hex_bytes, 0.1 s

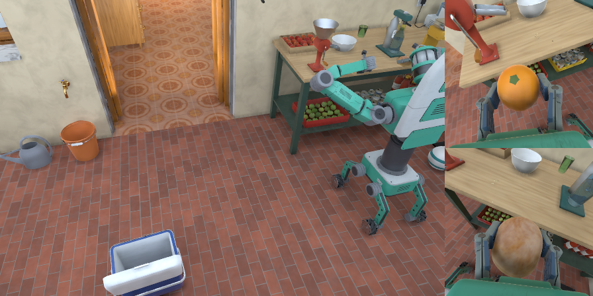R 1206 1037 1980, -37 57 73, 89 0 45, 65. L 843 1036 1885, -4 58 82, 100 0 5, 63. Base. Camera 1969, -1 68 73, 100 1 0

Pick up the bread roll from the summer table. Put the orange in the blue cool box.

800800800800800800709800800800800800800886776936800
